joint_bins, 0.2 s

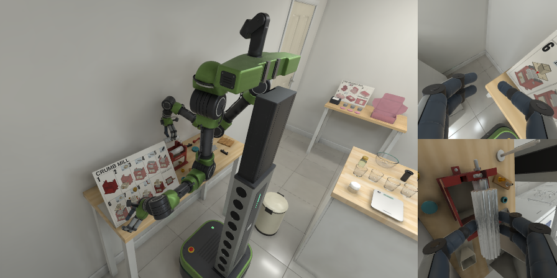R joints -30 25 91 -2 -107 -142, 479 62 195, -51 13 -85, -85 9 52, 29, tips 0 -22 145, 12 23 146, -12 23 146. L joints 101 -11 114 56 -107 41, 171 593 123, 41 50 -77, 78 -63 0, 32, tips 0 25 145, 12 -24 146, -12 -24 147. Torso joints 789. Base. Camera -421 886 981, 49 -69 -53, -76 -64 11

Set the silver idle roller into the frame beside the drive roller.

125 131 115 122 132 112 28 128 128 128 128 128 128 128 128 128 128 128 128 128 128 128 65 128 128 128 128 128 128 128 128 128 128 128 128 128
